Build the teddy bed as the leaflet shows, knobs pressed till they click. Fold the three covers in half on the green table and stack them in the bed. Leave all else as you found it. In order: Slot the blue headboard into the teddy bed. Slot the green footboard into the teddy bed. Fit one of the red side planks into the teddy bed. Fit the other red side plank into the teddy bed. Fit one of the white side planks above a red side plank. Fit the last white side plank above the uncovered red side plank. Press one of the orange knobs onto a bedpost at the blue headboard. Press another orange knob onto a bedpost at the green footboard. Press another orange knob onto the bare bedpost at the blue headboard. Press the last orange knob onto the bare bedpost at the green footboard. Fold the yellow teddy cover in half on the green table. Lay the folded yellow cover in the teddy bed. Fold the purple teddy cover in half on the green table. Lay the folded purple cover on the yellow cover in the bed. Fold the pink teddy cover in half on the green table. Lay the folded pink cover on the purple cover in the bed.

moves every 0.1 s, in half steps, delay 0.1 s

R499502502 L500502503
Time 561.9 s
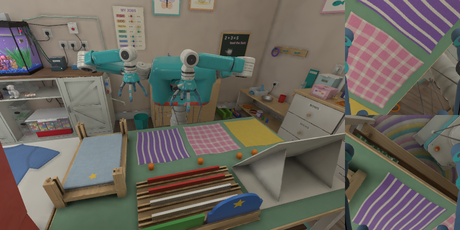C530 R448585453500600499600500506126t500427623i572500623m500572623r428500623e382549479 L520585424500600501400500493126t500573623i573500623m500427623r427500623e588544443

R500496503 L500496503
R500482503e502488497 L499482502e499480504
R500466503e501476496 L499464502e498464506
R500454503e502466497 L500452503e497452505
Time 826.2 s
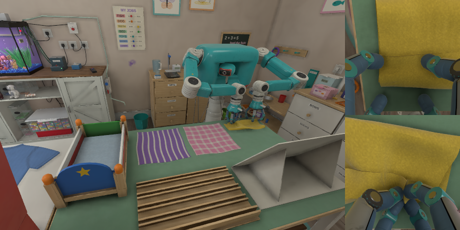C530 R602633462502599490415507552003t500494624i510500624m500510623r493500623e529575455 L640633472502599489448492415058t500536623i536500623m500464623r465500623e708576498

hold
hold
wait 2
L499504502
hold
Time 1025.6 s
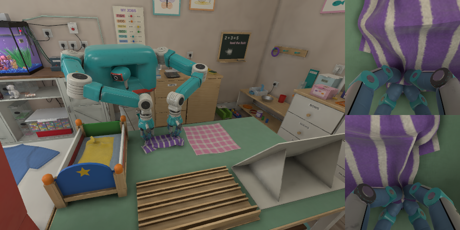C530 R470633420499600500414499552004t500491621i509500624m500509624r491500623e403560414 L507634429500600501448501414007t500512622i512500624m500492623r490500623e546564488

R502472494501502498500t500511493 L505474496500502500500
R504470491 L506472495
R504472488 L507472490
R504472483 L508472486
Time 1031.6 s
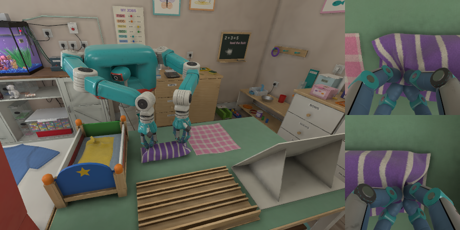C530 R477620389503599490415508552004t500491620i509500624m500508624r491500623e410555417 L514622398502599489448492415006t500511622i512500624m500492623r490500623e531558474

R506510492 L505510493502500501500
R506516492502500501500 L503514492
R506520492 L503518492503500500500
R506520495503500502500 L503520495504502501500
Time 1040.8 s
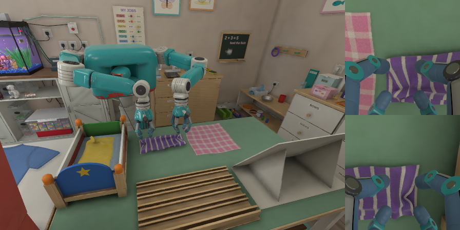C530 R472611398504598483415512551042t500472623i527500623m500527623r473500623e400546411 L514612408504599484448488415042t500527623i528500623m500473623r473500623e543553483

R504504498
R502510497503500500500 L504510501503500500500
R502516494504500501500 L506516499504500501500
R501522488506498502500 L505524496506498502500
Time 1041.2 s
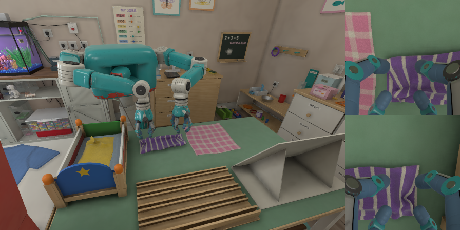C530 R472612398504599484415512551042t500472623i527500623m500527623r473500623e400547411 L514613408504599484448489415042t500527623i528500623m500473623r473500623e543554483

R501530488509498504500 L508532496509498501500
R499536487512498504500 L508538496510498502500
R500540486512498504500 L508540496512498504500
R501542488512498504500 L508542496514498505500
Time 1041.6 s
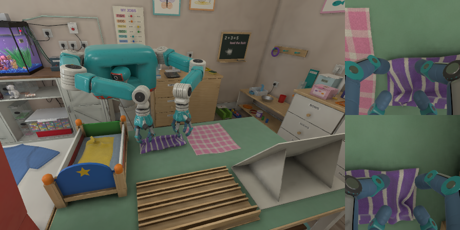C530 R471617396502600490414507551042t500472623i527500623m500527623r473500623e401551412 L515619408503599490449493414042t500527623i528500623m500473623r473500623e540556481

R501542491510498502500 L505544496512498504500
R502542494509498501500 L504544498509498501500
R502542497506498502500 L504542498506498502500
R504538498 L503538500
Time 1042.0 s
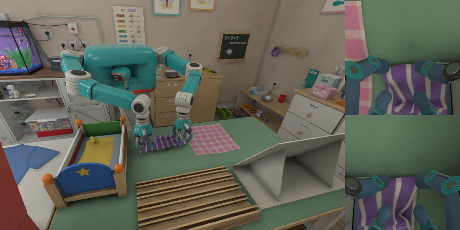C530 R471626394500600499413501549042t500472623i527500623m500527623r473500623e404557414 L516627407501600499451500413042t500527623i528500623m500473623r473500623e535561477

R504534498 L503534500
R504526498500500500500 L503526500
R504520498 L501518498
L503512500
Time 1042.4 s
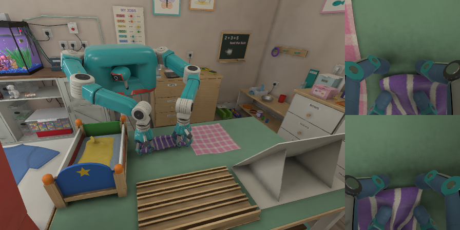C530 R471632394500600500413500549042t500472623i527500623m500527623r473500623e406562416 L516634407500600501451501413042t500527623i528500623m500473623r473500623e533565476

hold
hold
hold
Rt500505500i496500500m500496500r504500500 L501502498t500496500i496500500m500504500r504500500
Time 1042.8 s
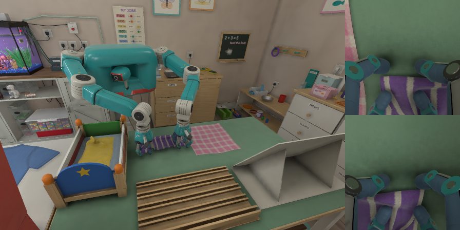C530 R471633394500600500413500549042t500472623i527500623m500527623r473500623e406562416 L516635407500600500451501413042t500527623i528500623m500473623r473500623e532565476

R504504498i495500500m500495500r505500500 Lt500495500i495500500r505500500
Rt500506500r505500500 Lt500495500m500504500
Rt500506500i495500500m500495500r505500500 Lt500495500i495500500m500505500r505500500
Rt500506500i495500500m500495500r505500500 Lt500495500i495500500r505500500
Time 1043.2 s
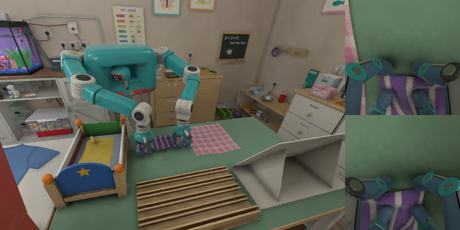C530 R471633394500600500413500549033t500477623i524500623m500524623r477500623e406562416 L516635407500600500451501413034t500523623i524500623m500476623r476500623e532565476

Rt500506500i495500500m500495500r505500500 Lt500495500i495500500m500505500r505500500
Rt500506500i495500500m500495500r506500500 Lt500495500i495500500m500505500r505500500
Rt500506500i495500500m500495500r506500500 Lt500495500i495500500m500505500r505500500
Rt500506500i495500500m500495500r506500500 Lt500495500i495500500m500505500r505500500
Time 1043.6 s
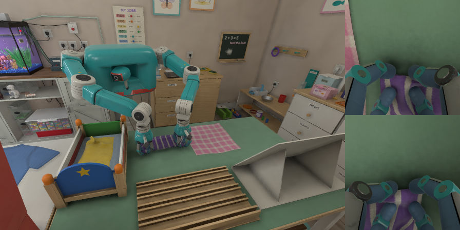C530 R471633394500600500413500549021t500484623i518500623m500519623r482500624e406562416 L516635407500600500451501413023t500517623i519500623m500481623r481500623e532565476

Rt500506500i495500500m500495500r506500500 Lt500495500i495500500m500505500r506500500
Rt500506500i495500500m500495500r506500500 Lt500495500i495500500m500505500r506500500
Rt500506500i495500500m500495500r507500500 Lt500495500i495500500m500505500r506500500
Rt500506499i494500500m500494500r508500499 Lt500495500i494500500m500506500r507500499
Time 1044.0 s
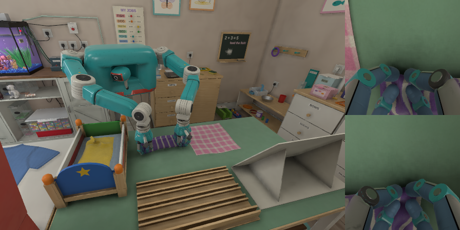C530 R471633394500600500413500549009t500491624i513500623m500513623r487500624e406562416 L516635407500600500451500413012t500511623i513500623m500486623r486500624e532565476

Rt500508499i494500500m500494500r509500499 L503504500t500494500i494500500m500506500r508500499
Rt500503499i494500500m500494500r505500498 Lt500494499i494500499m500507499r509500498
Rt500503498i493500500m500494500 Lt500492499i492500499m500508499r505500498
Ri491500501m500492501 Lt500497498i491500500m500509499
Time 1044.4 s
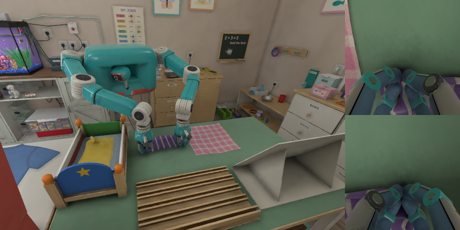C530 R471633394500600500413500549002t500492626i508500625m500508624r488500626e406562416 L516635407500600500451500413006t500508625i511500625m500489625r487500626e532565476

Ri490500499m500491500 Li495500498m500511500
Rt500507497i491500496m500492497r510500496 Lt500494497i492500496m500511499r508500497
Rt500510495i487500490m500488491r513500494 Lt500490496i488500493m500511493r513500494
Rt500511494i485500488m500487489r514500492 Lt500488494i484500491m500514488r517500491
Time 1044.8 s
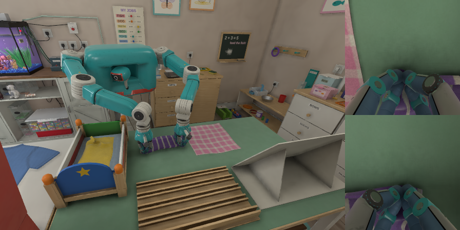C530 R471633394500600500413500549000t500493625i507500628m500505627r491500625e406562416 L516635407500600500451501413001t500507624i508500626m500493628r487500626e532565476

Ri485500489r514500492
Rt500510495i485500491r513500493
Ri485500491m500487492 Lm500512492
hold
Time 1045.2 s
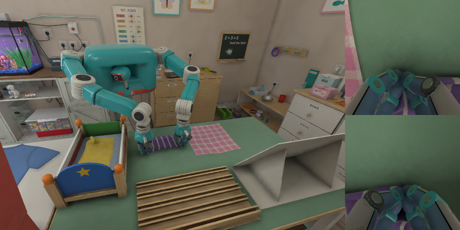C530 R471633394500600500413500549000t500495624i507500625m500506625r493500624e406562416 L516635407500600501451501413000t500505624i507500625m500494624r488500625e532565476

hold
hold
hold
hold
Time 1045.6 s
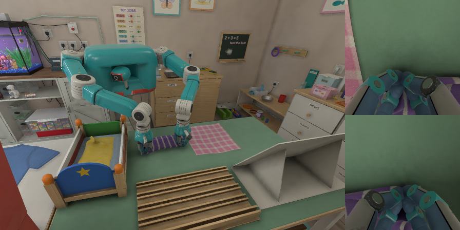C530 R471633394500600500413500549000t500495624i507500625m500506625r493500624e406562416 L516635407500600500451501413000t500505624i507500625m500494624r488500625e532565476

hold
hold
hold
hold
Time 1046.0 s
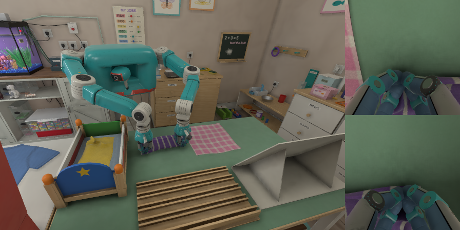C530 R471633394500600500413500549000t500495624i507500625m500506624r493500624e406562416 L516635407500600500451501413000t500505624i507500625m500494624r488500625e532565476

hold
hold
hold
hold
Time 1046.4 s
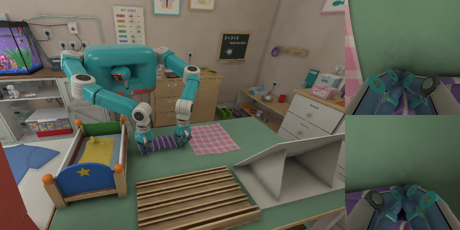C530 R471633394500600500413500549000t500495624i507500625m500506624r493500624e406562416 L516635407500600500451501413000t500505624i507500625m500494624r488500625e532565476

hold
hold
hold
hold
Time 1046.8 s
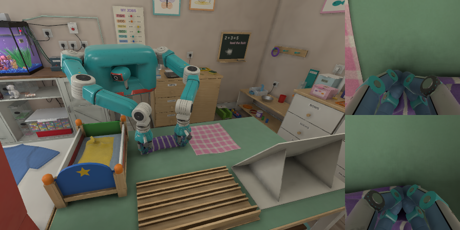C530 R471633394500600500413500549000t500495624i507500625m500506624r493500624e406562416 L516635407500600500451501413000t500505624i507500625m500494624r488500625e532565476

hold
hold
hold
hold
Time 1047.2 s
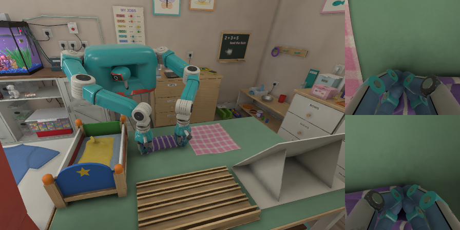C530 R471633394500600500413500549000t500495624i507500625m500506624r493500624e406562416 L516635407500600500451501413000t500505624i507500625m500494624r488500625e532565476

hold
hold
hold
hold
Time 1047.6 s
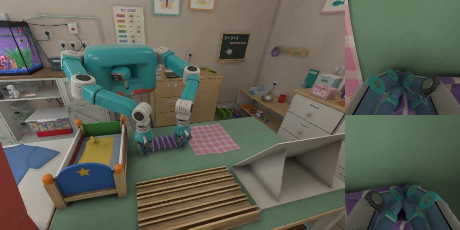C530 R471633394500600500413500549000t500495624i507500625m500506624r493500624e406562416 L516635407500600500451501413000t500505624i507500625m500494624r488500625e532565476

hold
hold
hold
R506504499 L500504500
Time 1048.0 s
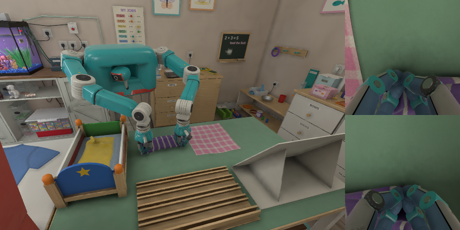C530 R471633394500600500413500549000t500495624i507500625m500506624r493500624e406562416 L516635407500600500451501413000t500505624i507500625m500494624r488500625e532565476

hold
hold
L501504498
R506504499
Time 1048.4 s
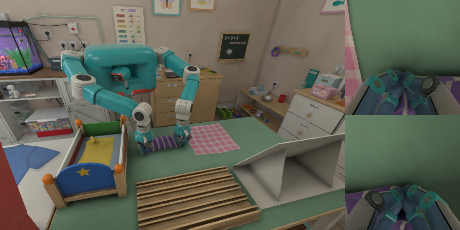C530 R471633394500600500413500549000t500495624i507500625m500506624r493500624e406562416 L516635407500600500451501413000t500505624i507500625m500494624r488500625e532565476

L501504498
R506504499
L500504500
R506504499
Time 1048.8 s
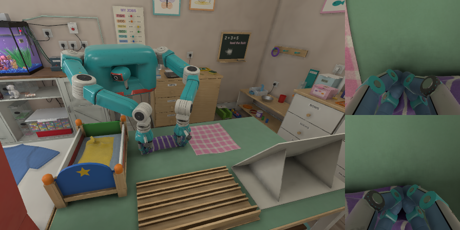C530 R471633394500600500413500549000t500495624i507500625m500506624r493500624e407562416 L516635407500600500451501413000t500505624i507500625m500494624r488500625e532565476

L501504498
R506504499 L501504498
hold
hold
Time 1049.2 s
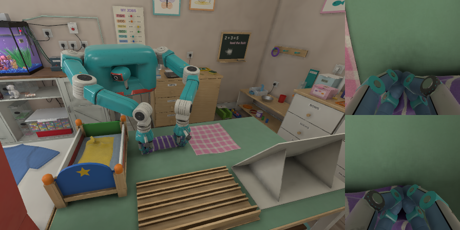C530 R472633394500600500413500549000t500495624i507500625m500506624r493500624e407562417 L515635407500600500451501413000t500505624i507500625m500494624r488500625e532565476

hold
hold
hold
hold
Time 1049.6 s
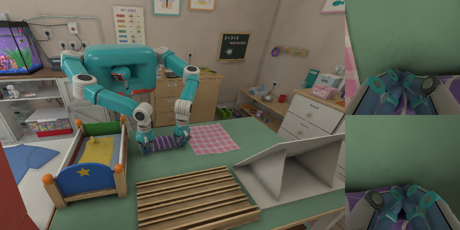C530 R472633394500600500413500549000t500495624i507500625m500506624r493500624e407562417 L515635407500600500451501413000t500505624i507500625m500494624r488500625e532565476

hold
hold
hold
hold
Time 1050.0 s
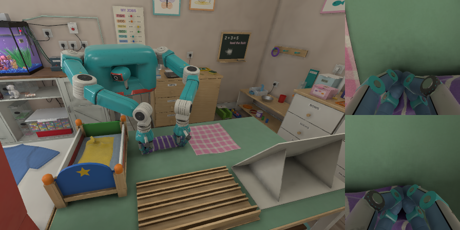C530 R472633394500600500413500549000t500495624i507500625m500506624r493500624e407562417 L515635407500600500451501413000t500505624i507500625m500494624r488500625e532565476

hold
hold
hold
hold
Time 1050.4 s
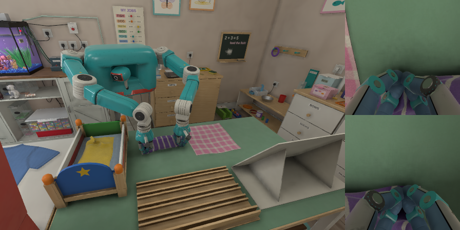C530 R472633394500600500413500549000t500495624i507500625m500506624r493500624e407562417 L515635407500600500451501413000t500505624i507500625m500494624r488500625e532565476

hold
hold
hold
hold
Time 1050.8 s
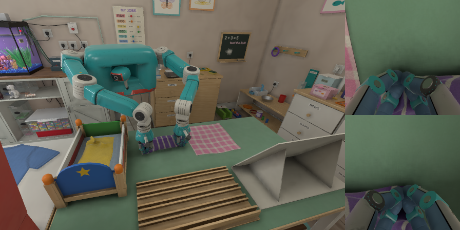C530 R472633394500600500413500549000t500495624i507500625m500506624r493500624e407562417 L515635407500600500451501413000t500505624i507500625m500494624r488500625e532565476

hold
hold
hold
hold
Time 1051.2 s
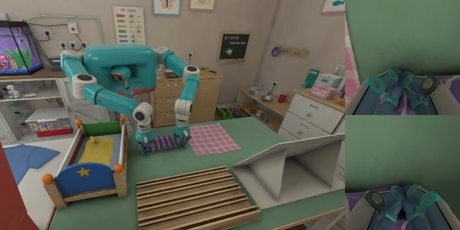C530 R472633394500600500413500549000t500495624i507500625m500506624r493500624e407562417 L515635407500600500451501413000t500505624i507500625m500494624r488500625e532565476

hold
hold
hold
hold
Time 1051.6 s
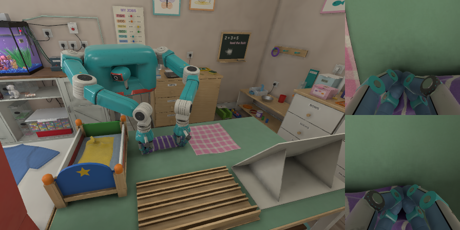C530 R472633394500600500413500549000t500495624i507500625m500506624r493500624e407562417 L515635407500600500451501413000t500505624i507500625m500494624r488500625e532565476

hold
hold
hold
hold
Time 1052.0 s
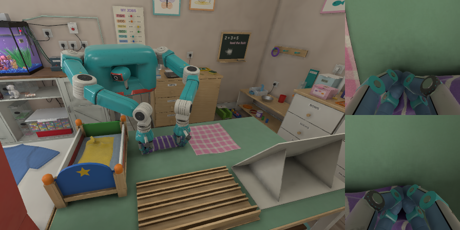C530 R472633394500600500413500549000t500495624i507500625m500506624r493500624e407562417 L515635407500600500451501413000t500505624i507500625m500494624r488500625e532565476

hold
hold
hold
hold
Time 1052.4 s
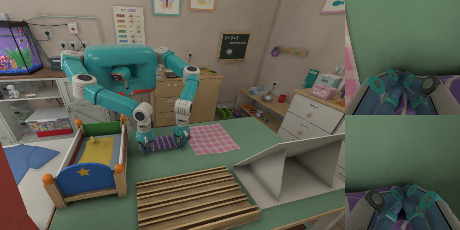C530 R472633394500600500413500549000t500495624i507500625m500506624r493500624e407562417 L515635407500600500451501413000t500505624i507500625m500494624r488500625e532565476

hold
hold
hold
hold
